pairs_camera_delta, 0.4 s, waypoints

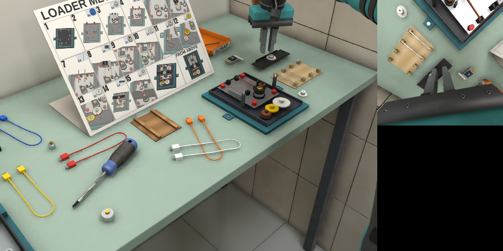R 221 -219 1182, 0 79 61, -99 10 -12, 13. Base. Camera 1460, 0 -80 -61

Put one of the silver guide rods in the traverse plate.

position x=+44 y=+53 z=-42 rotation rx=-0.1 ry=-23.0 rz=-17.5 | base forward=+0 left=+0 turn_left=+0.0
